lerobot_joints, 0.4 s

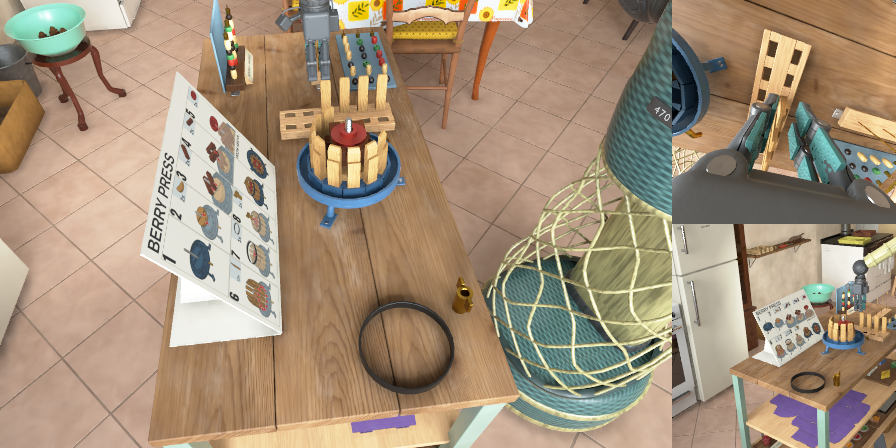R joints 149 54 10 108 -66 -59 36, 653 -499 147, -1 0 -100, -21 -98 0, 25. Torso joints 645. Base. Camera 908 414 726, -19 -61 -77, -95 32 -1
{"j1.pos": 148.7, "j2.pos": 54.3, "j3.pos": 10.1, "j4.pos": 108.3, "j5.pos": -65.6, "j6.pos": -58.7, "j7.pos": 36.5, "grip.pos": 22, "t1.pos": 645.5, "forward.pos": 0.0, "left.pos": 0.0, "turn_left.pos": 0.0}

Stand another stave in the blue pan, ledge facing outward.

{"j1.pos": 147.9, "j2.pos": 54.2, "j3.pos": 9.9, "j4.pos": 108.4, "j5.pos": -66.1, "j6.pos": -57.6, "j7.pos": 36.7, "grip.pos": 22, "t1.pos": 645.4, "forward.pos": 0.0, "left.pos": 0.0, "turn_left.pos": 0.0}
